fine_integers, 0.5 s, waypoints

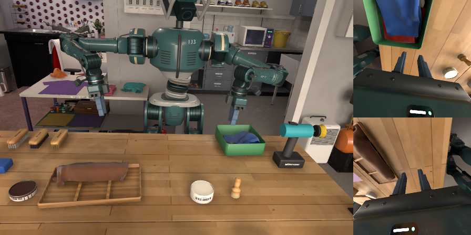R 406 -322 172, 17 18 -97, -99 0 -17, 30. L 422 232 162, 0 -7 -100, 100 0 0, 30. Base. Camera 1352 -60 604, -90 5 -43, 3 100 6
40647,-32177,17225,-20595,20339,63,3032,42194,23207,16217,21880,21822,-795,3030,0,0,0

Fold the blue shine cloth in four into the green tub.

40650,-32177,17206,-20594,20339,63,3032,41249,16405,19491,21257,21147,-370,3430,0,-25,0
